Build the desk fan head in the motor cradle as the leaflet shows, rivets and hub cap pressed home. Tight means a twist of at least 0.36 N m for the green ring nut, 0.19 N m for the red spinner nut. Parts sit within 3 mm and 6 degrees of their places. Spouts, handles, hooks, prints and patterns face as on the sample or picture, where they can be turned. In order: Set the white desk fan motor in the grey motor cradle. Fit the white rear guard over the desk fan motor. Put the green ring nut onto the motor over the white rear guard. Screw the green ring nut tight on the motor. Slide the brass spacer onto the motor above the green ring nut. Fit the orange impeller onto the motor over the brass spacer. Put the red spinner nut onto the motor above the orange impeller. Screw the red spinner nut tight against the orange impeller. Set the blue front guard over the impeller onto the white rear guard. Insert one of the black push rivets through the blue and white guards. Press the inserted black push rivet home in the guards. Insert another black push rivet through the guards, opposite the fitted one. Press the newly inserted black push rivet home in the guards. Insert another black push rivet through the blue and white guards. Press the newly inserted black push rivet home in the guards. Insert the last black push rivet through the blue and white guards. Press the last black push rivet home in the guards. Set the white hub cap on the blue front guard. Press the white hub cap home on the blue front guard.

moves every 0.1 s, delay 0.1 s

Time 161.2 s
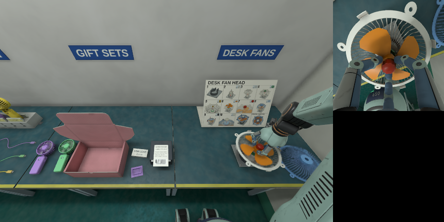C548 R620640322501600501557500418031t500477646i520512646m480512646e578517274

R500500500500479500500
R500500500500481500500
R500500500500488500500
hold
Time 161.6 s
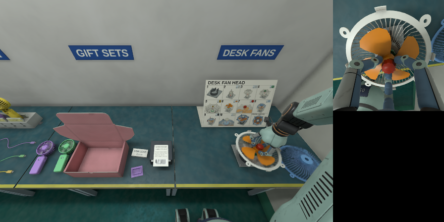C548 R620640322501600501578500438031t500477647i520512646m480512646e578517274

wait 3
Rt500505498i495497498m505496497
Rt500500501i499500500m501500500
Rt500498500i502501500m498501500
Rt500496500i504502500m497502500
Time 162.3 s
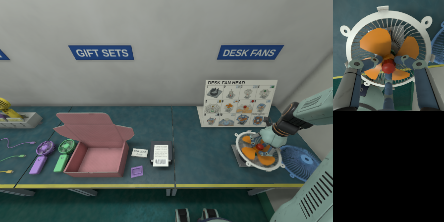C548 R620640322501600501579500439033t500475647i521512646m479513647e578517274

Rt500496499m497502500
Rm497501500
Rm498501500
Ri501501500
R500497500
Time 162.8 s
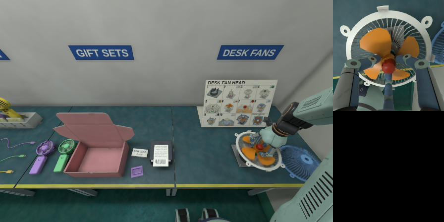C548 R620640322501600501579500439041t500471646i524514646m475515647e578517274

R500493500
R500492500i501500501
hold
hold
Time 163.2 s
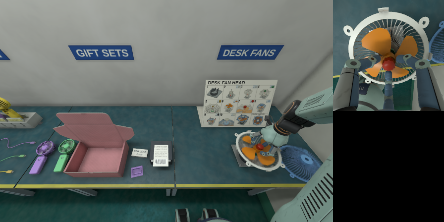C548 R620638322501600501579500439042t500471646i525515646m475515647e577516273

hold
R500500500499478500500
R500500500499455500500
R500500500500448500500
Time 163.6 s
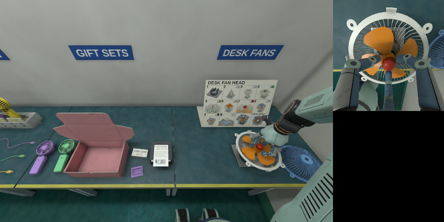C548 R620638322502600501591499458042t500471646i525515647m475515647e577516273

R500500500500447500500
R500500500499448500500
R500500500499447500500
R500500500499446500500
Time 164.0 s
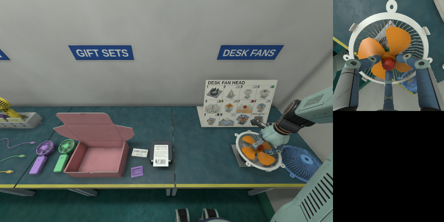C548 R620638322502600501593498536042t500471646i525515647m475515647e577516273

R500500500500447500500
R500500500500447501500
R501499500499447500500
R501499501499447500500
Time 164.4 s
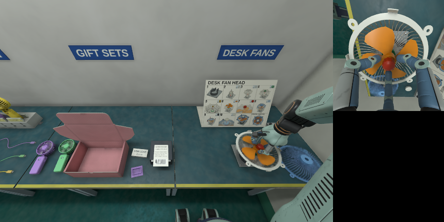C548 R620638322501600501539499592042t500471646i525515647m475515647e577516273

R500500501500446500500
R500500500500447500500
R500500499499447500500
R500500500499447500500
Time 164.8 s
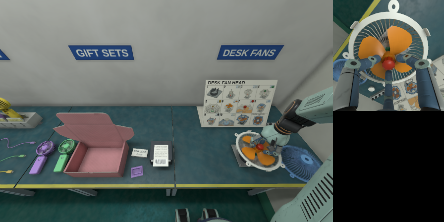C548 R621637322501600501460500591042t500471646i525515647m475515647e577516273

R500500500500447500500
R500500500500447500500
R500500500499448500500
R500500500499448500500
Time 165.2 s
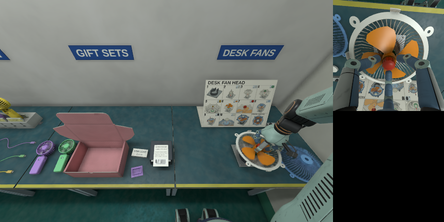C548 R621637322501600501406501534042t500471646i526515647m475515647e577516273

R500499500500448500500
R500499500500447500500
R500500500500450500500
R500500500500470500500
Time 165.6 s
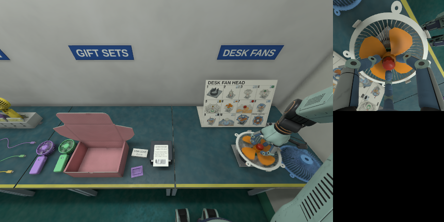C548 R621637322501600501410501456042t500471646i525515647m475515647e577516273

R500500500500490500500
hold
hold
Rt500504500i495497500m504497500
hold
